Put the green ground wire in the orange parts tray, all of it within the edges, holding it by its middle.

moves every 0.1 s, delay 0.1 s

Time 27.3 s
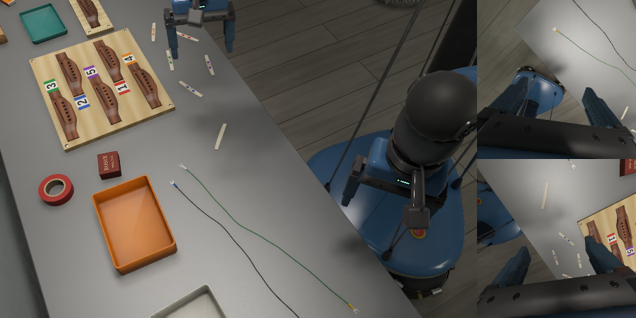C556 R485650414499600498402499480094e555616448 L557650328499600499406499535094e625609368

hold
B502501500
B508504500
B515508500
B521511500
B526513500
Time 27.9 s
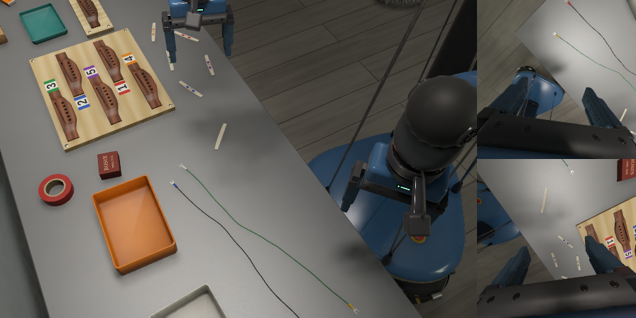C556 R484650410499600498402498480094e554616444 L556650324498600499406499535094e624609364

B530514500
B530515500
B528514500
B524512500
R501499502 B519509500
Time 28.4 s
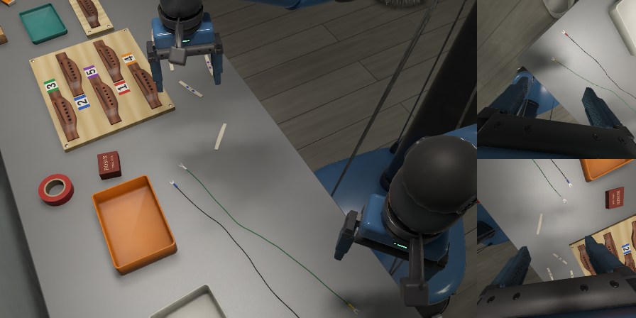C556 R480650392499600498402499480094e550616427 L551650305499600500406499535094e620609348

B513507500
hold
hold
hold
hold
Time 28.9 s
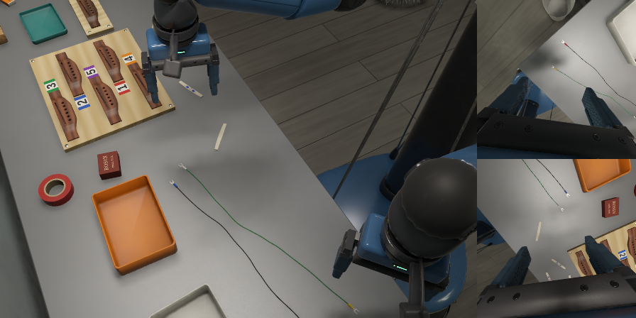C556 R479650387499600498402499480094e548616421 L550650301499600500406499535094e618609341

hold
hold
R503502493500498500460
R507504488499495499460
R511506480498491498460
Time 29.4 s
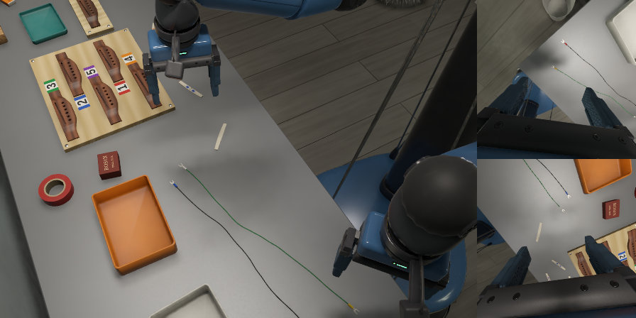C556 R480651385499600498402499478094e549616420 L550650301499600499406499535094e618609341

R515509473498488498460
R518511466497486498460
R520512462497485498460
R521512461497484498467
R521514461497484498500
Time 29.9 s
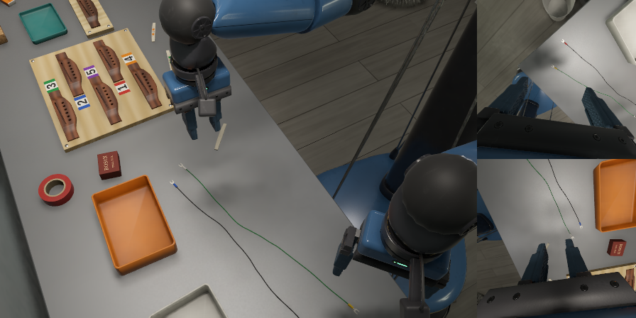C556 R489656368504600494411501454025e550615417 L550650301499600499406499535094e618609341

R521515463497484497500
R520516464496484497500
R520519465496484498500
R520523468496484498500
R518525472497485497500
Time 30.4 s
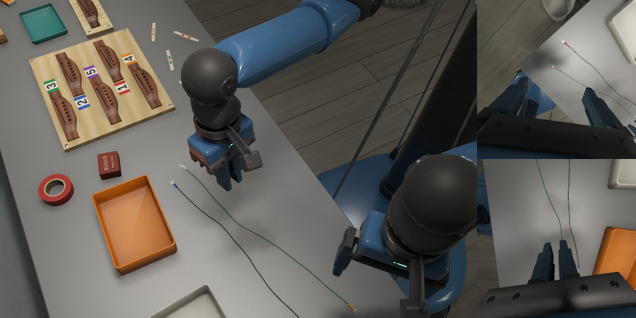C556 R500665349511599491428502431013e550614410 L550650301499600499406499535094e618609341

R516526478497487497500
R513525485497489498500
R509522492498490499500
R506517496498493499500
R504511498498496500500
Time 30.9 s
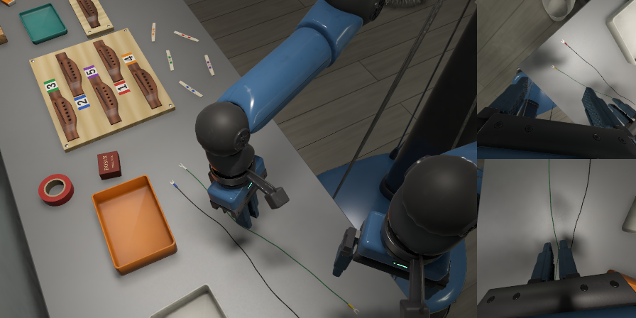C556 R508680339517598491448501415013e549612405 L550650301499600499406499535094e618609341

R502505500499498500500
hold
hold
hold
hold
R504505497
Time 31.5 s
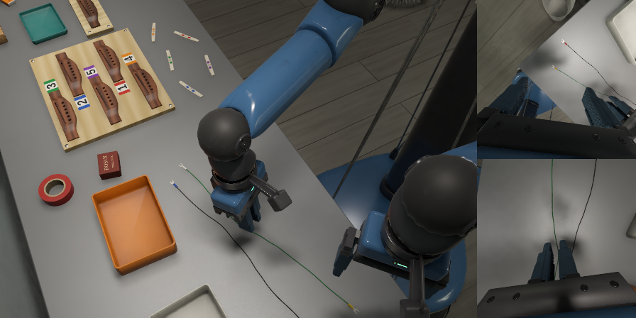C556 R509682338518598490450500413013e549612405 L550650301499600499406499535094e618609341

R509511494
R511515493
R510517494
R506515496
R502511499
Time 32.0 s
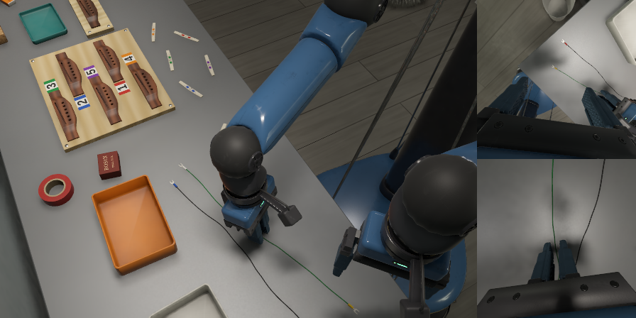C556 R513690335518598490450500413013e550612403 L550650301499600499406499535094e618609341

R500506501
hold
hold
hold
R501506501500500500497
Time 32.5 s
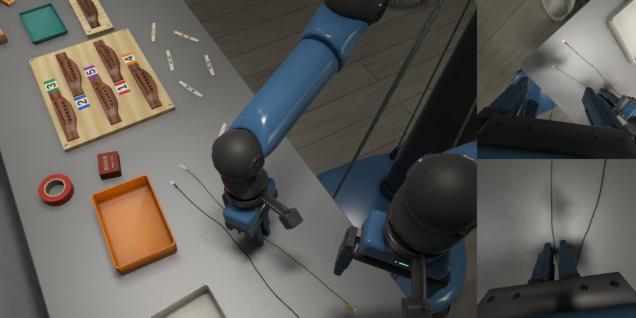C556 R513690335518598489450500414014e549611402 L551650301498600499406499535094e618609341

hold
hold
hold
R500506500500500499497
hold
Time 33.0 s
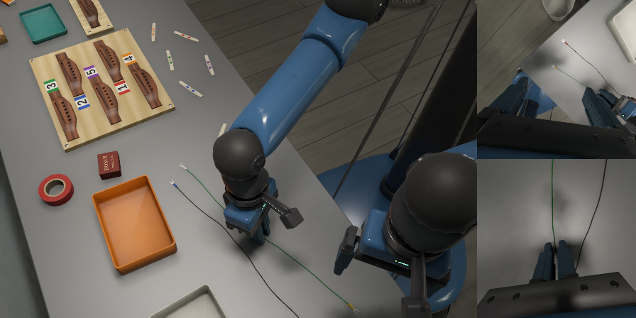C556 R513690335517598490450500414008e549611402 L551650301498600499406499535094e618609341

R500506501500500500497
hold
hold
hold
R501502501
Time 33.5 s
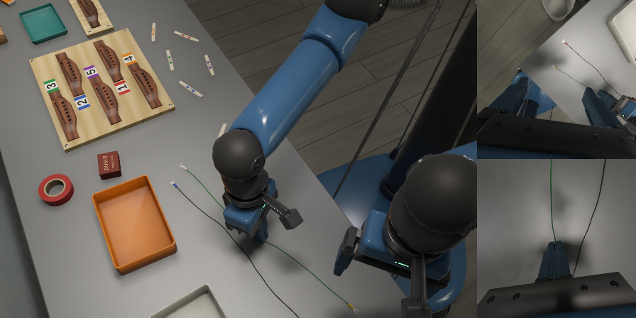C556 R513690335517598490450500414001e549611402 L551650301498600499406499535094e618609341

R500495501
R499484501499502500500
R498472500496506503500
R498464500494510505500
R498459500492512506500
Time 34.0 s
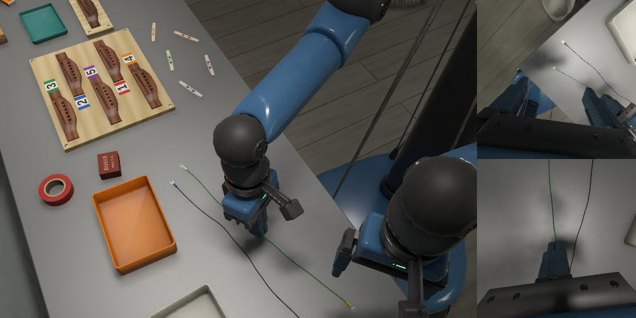C556 R512684335515598486446497416000e552613406 L550650301499600499406499535094e618609341

R497456499491512507500
R496455499492513507500
R495455499492514507500
R495455498491513507500
R494455498491513507500
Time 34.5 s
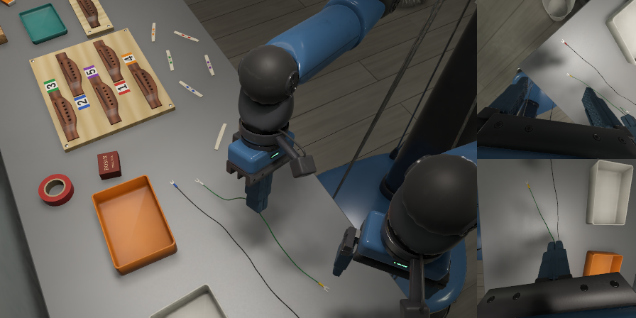C556 R510657335495595468428474435001e560617416 L550650301499600499406499535094e618609341

R490455499492513507500
R486457499492513507500
R480459498491513507500
R473463498491513507500
R467468498491514508500
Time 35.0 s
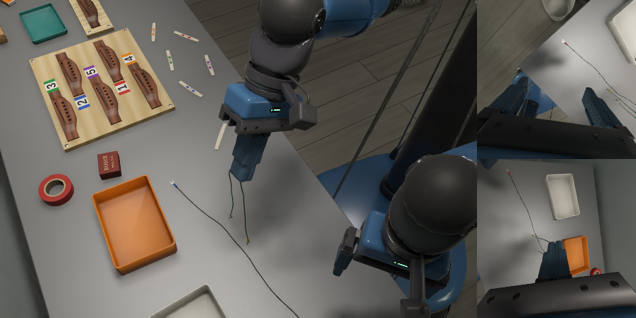C556 R502633334473586457420455461000e561617417 L551650301499600499406499535094e618609341

R463474497492513508500
R460479497492513507500
R460485498492512507500
R462491499492511507500
R466495499493510506500
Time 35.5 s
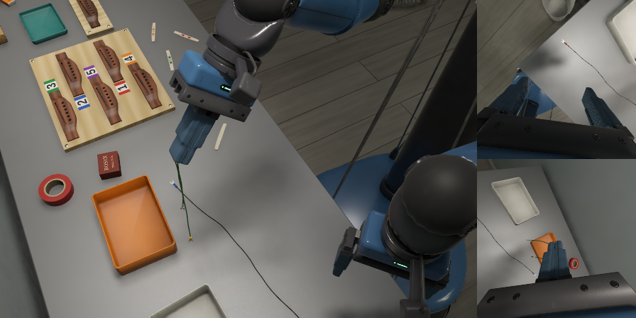C556 R481622332451574453421440489000e556616413 L550650301499600499406499535094e618609341

R470497499494509505500
R474499499495508504500
R479500499496506504500
R484499499497505503500
R489499500498504502500
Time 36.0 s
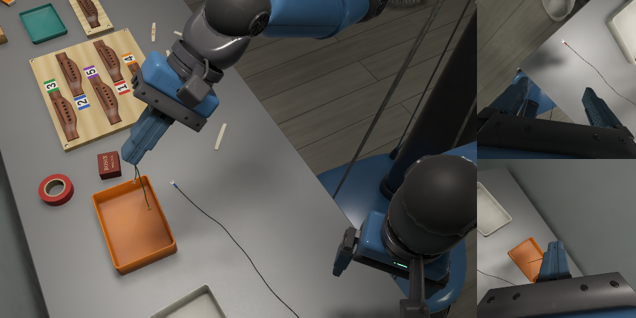C556 R466621332439565455425434506000e553615411 L550650301499600499406499535094e618609341

R493500500
hold
R500500500500500501500
hold
hold
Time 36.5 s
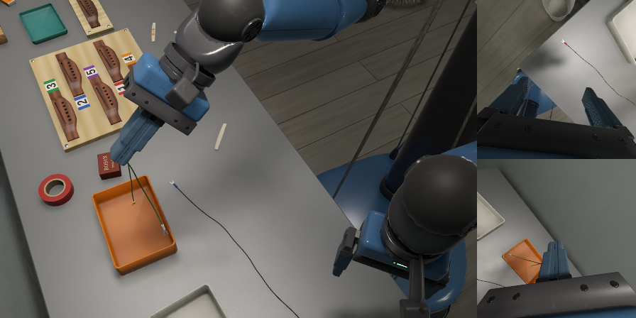C556 R463621331436563456427433509000e552615411 L550650301499600499406499535094e618609341

hold
hold
hold
hold
hold
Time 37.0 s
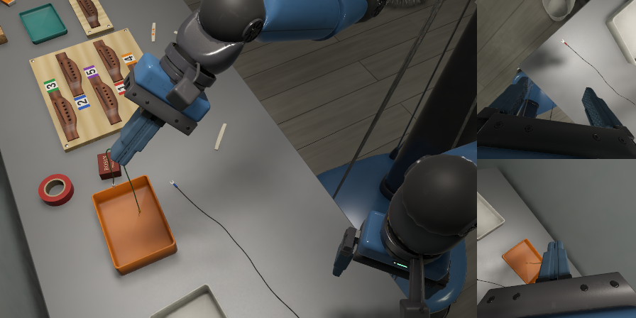C556 R464621331436563456427432509000e552615411 L550650301499600499406499535094e618609341

hold
hold
hold
hold
hold
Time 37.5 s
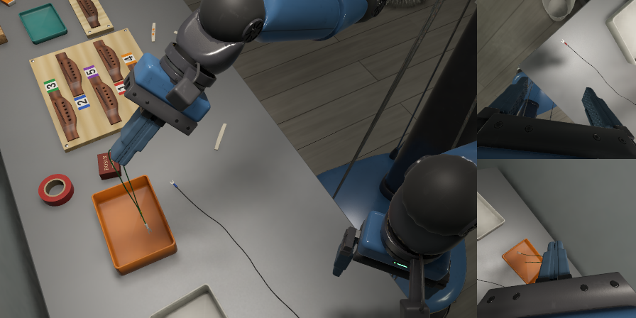C556 R464621331436563456427432509000e552615411 L550650301499600499406499535094e618609341

hold
hold
hold
hold
hold
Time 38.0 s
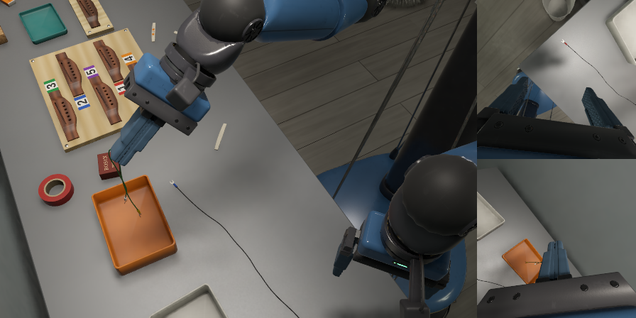C556 R464621331436563456427432509000e552615411 L550650301499600499406499535094e618609341

hold
hold
hold
hold
hold
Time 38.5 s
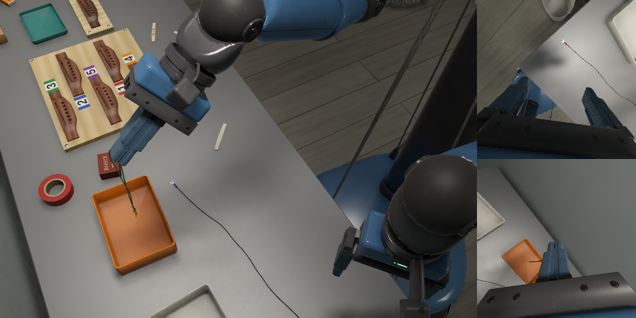C556 R464621331436563456427432509000e552615411 L550650301499600499406499535094e618609341

hold
hold
hold
hold
hold
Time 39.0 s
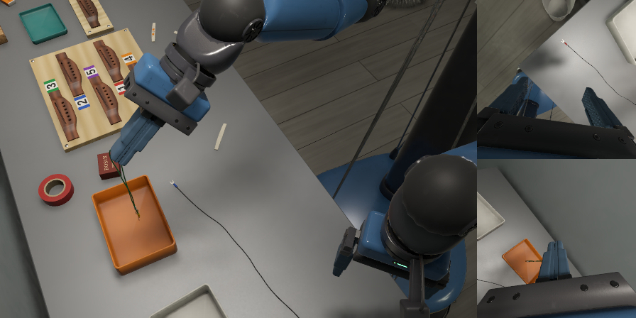C556 R464621331436563456427432509000e552615411 L550650301499600499406499535094e618609341

hold
hold
hold
hold
hold
hold
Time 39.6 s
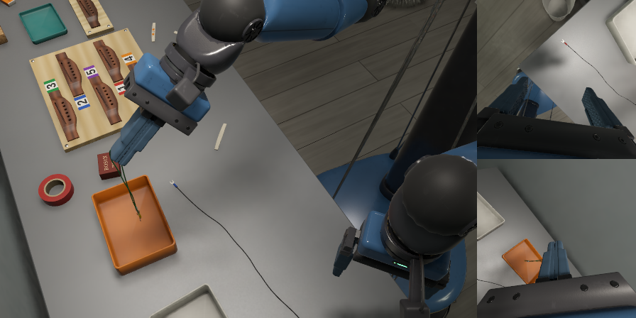C556 R464621331436563456427432509000e552615411 L550650301499600499406499535094e618609341

hold
hold
hold
hold
hold
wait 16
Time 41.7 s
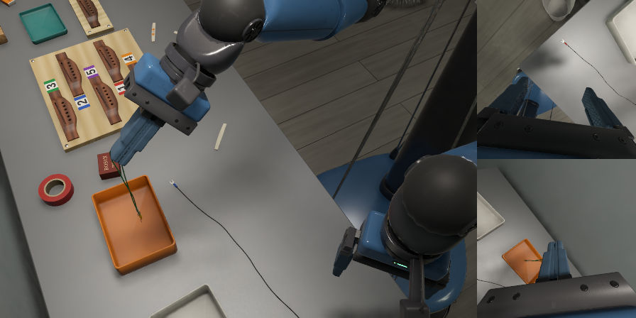C556 R464621331436563456427432509000e552615411 L550650301499600499406499535094e618609341

hold
hold
hold
hold
hold
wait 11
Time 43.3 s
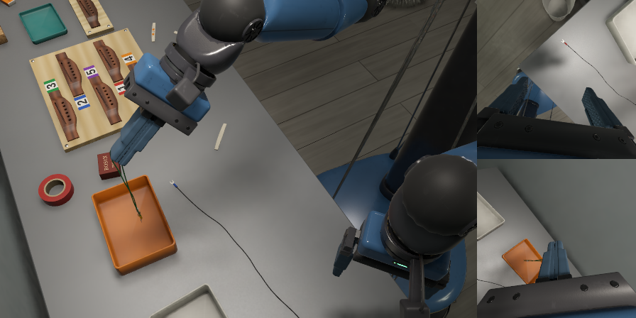C556 R464621331436563456427432509000e552615411 L550650301499600499406499535094e618609341

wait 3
R503506498
R507513496500500499500
R513517492
R519519488500500499500
R522519487501500499500
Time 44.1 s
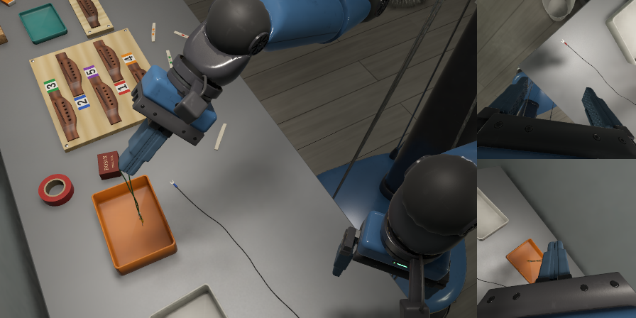C556 R467626329437564456426433509000e554615412 L550650301499600499406499535094e618609341

R518518490501500499500
R500518500501500499500
R481519511
R474520516500500499500
R474521516501500498500
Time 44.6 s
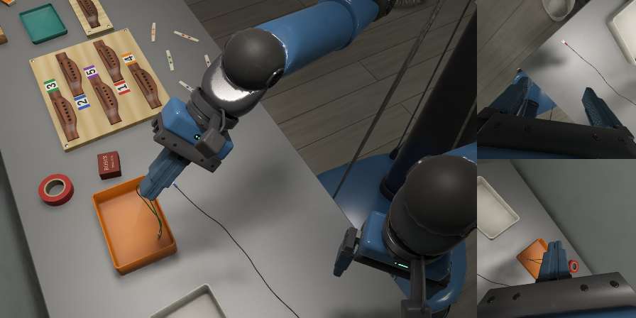C556 R470636327438565457425434508000e556616413 L551650301498600499406499535094e618609341

R475522515
R476523514
R477523514501500499500
R477523515
R477523515501500499500
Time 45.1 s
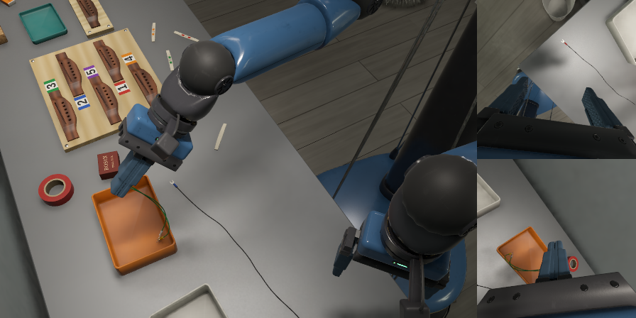C556 R455649336440568458423436507000e551615413 L550650301499600499406499535094e618609341

R477524515
R477523514500500499500
R479524514
R486526510501500499500
R494530506
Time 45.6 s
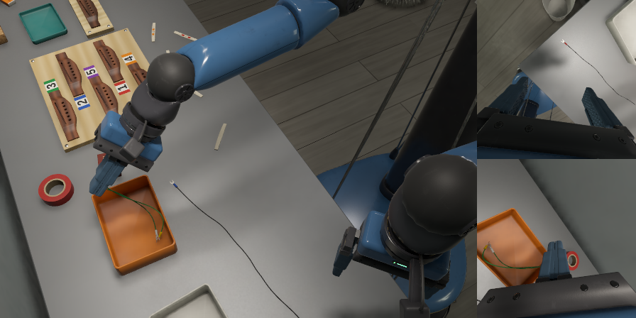C556 R442663343441569458422437507000e543612412 L550650301499600499406499535094e618609341

R501530502
R506530500
R507527499
R505522499
R504516499
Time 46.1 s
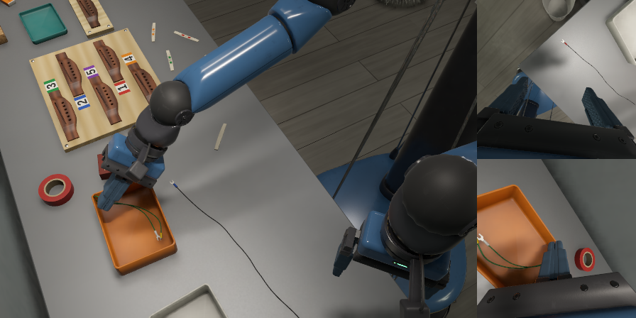C556 R443679345441570459422438506000e540611410 L550650301499600499406499535094e618609341

R503511500
R502506500
R501501500
hold
hold
